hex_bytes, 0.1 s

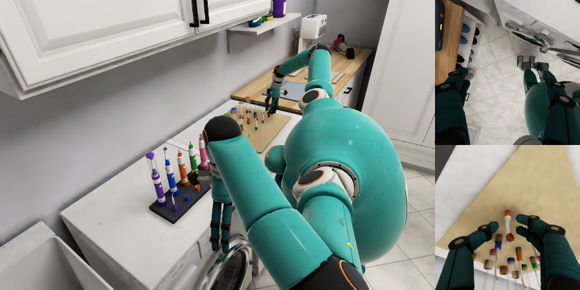R 253 721 1417, -24 97 -5, 29 2 -96, 29, tips 0 -24 145, 12 23 146, -12 22 146. L -11 495 425, 0 100 -1, 27 1 96, 126, tips 0 75 145, 12 -74 147, -12 -74 147. Base. Camera 772, -4 55 83, 100 7 0

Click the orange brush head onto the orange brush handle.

806800814800800800C4F800800800800800800800800800800800800800800800000800800800800800800800800800800800800
